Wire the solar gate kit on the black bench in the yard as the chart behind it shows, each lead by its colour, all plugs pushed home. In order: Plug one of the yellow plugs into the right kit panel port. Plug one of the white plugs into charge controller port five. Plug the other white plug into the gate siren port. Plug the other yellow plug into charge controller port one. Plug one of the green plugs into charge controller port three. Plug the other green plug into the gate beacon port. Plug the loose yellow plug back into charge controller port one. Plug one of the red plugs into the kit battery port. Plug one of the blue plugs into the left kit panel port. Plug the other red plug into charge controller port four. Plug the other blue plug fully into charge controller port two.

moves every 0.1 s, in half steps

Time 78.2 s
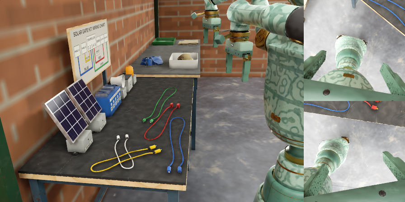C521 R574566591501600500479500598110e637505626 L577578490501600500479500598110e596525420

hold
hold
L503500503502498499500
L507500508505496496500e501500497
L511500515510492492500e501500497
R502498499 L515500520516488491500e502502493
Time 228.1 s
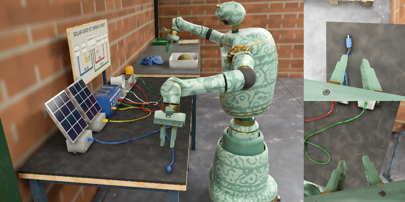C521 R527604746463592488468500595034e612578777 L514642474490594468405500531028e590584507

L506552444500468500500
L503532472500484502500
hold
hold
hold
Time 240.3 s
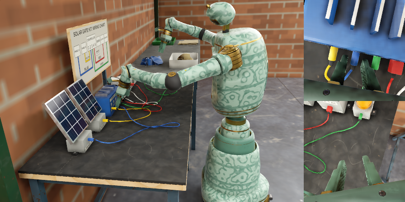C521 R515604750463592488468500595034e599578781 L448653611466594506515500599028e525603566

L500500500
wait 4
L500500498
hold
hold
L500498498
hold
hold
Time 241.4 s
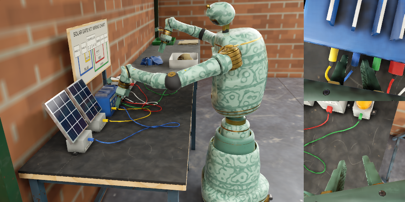C521 R515604750463592488468500595034e599578781 L448653611466594506516500599028e525603566

L505462497500502500500
L513424491500504500500
L535404470500512502500
L559410449500520502500
L575414433501526502500
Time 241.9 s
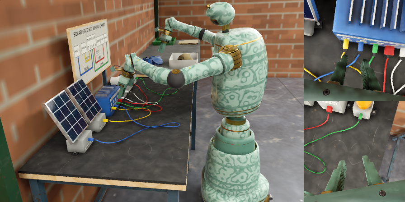C521 R515604750463592487468500595034e599578781 L457634603465593509526500597028e528597555

L582420430502530500500
L584426431500530500500
L584424431500530500500
L584422429500530500500
L582426430502528500500
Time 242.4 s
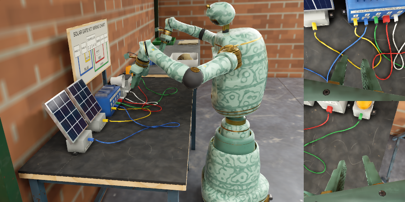C521 R515604750463592487468500595034e599578781 L478614585467592519551500586028e543589530

L574432436502526500500
L560446449500522500500
L538466471
L515488489500504498500
L502498499
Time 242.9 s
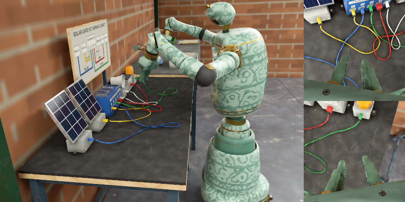C521 R515604750463592488468500595034e599578781 L488604577469592524561500579028e555584521

hold
L497502503
L483520518500492500500
L464542534498484500500
L446560548499478498500
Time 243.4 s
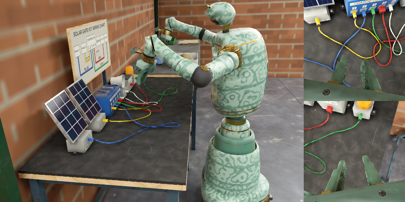C521 R515604750463592488468500595034e599578781 L483610581468592521555500584028e551586523

L438570556499476498500
L435574560499474498500
L435574562500474500500
L434574564500474500500
L435574562498474500500
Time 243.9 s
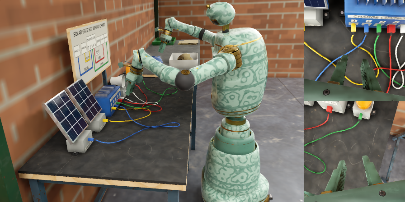C521 R515604750463592488468500595034e599578781 L466630597467594513534499594028e536594540

L437572560498474500500
L440568557500474500500
L449556547500478500500
L462542536500484500500
L479524519500492502500
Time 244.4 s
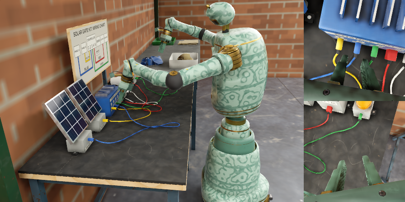C521 R515604750463592488468500595034e599578781 L453645610467594506516500599028e526600560

hold
L500498500
hold
hold
hold
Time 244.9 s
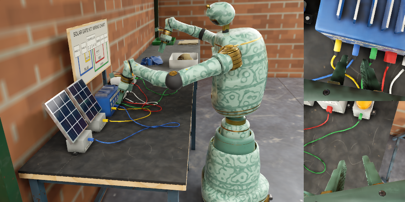C521 R515604750463592488468500595034e599578781 L452646610466594505516500599028e526601561

L485516502
L472534505
L478542507
L491534504
L500520500
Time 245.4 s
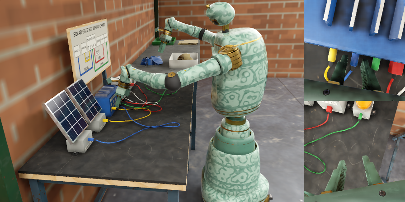C521 R515604750463592488468500595034e599578781 L448654611467594505516500599028e525603566

hold
hold
hold
L500498500500500500472
hold
hold
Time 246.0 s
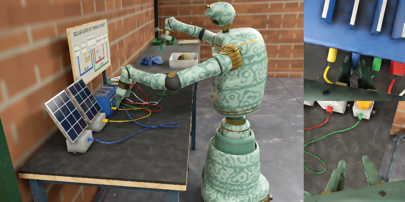C521 R515604750463592488468500595034e599578781 L448654611466594505516500599013e526604566

hold
L498498500
L494498500
L489498501
L485498502
L483500502
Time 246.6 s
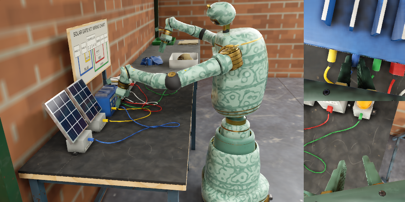C521 R515604750463592488468500595034e599578781 L448654611468595505516500599013e525603568

hold
hold
hold
L494500500
L500500498
